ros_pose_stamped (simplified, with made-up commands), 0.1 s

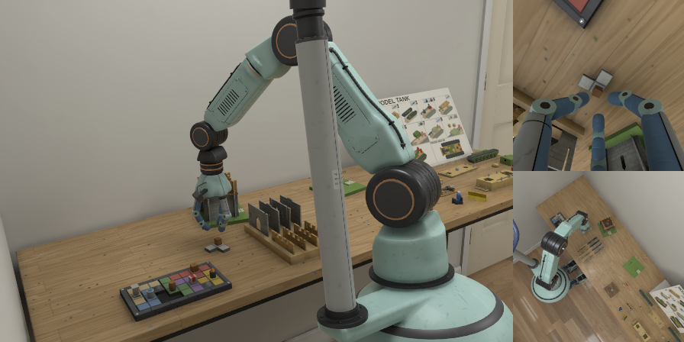R 416 225 69, 1 1 -100, 98 21 1, 31, tips 0 -23 146, 20 12 147, -20 12 147. Base. Camera -702 658 607, 85 -43 -31, -46 -88 -5
pose: {position: {x: 0.4161, y: 0.2254, z: 0.0688}, orientation: {x: 0.627, y: 0.779, z: 0.004, w: 0.000}}
gripper: {position: 0.0307}
thumb: {thumb_x: 0.0000, thumb_y: -0.0233, thumb_z: 0.1463}
index: {index_x: 0.0204, index_y: 0.0117, index_z: 0.1467}
middle: {middle_x: -0.0202, middle_y: 0.0117, middle_z: 0.1467}
base: {forward: 0.0000, left: 0.0000, turn_left: 0.000}

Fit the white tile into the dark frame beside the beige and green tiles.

pose: {position: {x: 0.4153, y: 0.2240, z: 0.0568}, orientation: {x: 0.628, y: 0.778, z: 0.000, w: 0.005}}
gripper: {position: 0.0305}
thumb: {thumb_x: 0.0000, thumb_y: -0.0235, thumb_z: 0.1465}
index: {index_x: 0.0209, index_y: 0.0119, index_z: 0.1467}
middle: {middle_x: -0.0203, middle_y: 0.0117, middle_z: 0.1467}
base: {forward: 0.0000, left: -0.0002, turn_left: 0.000}
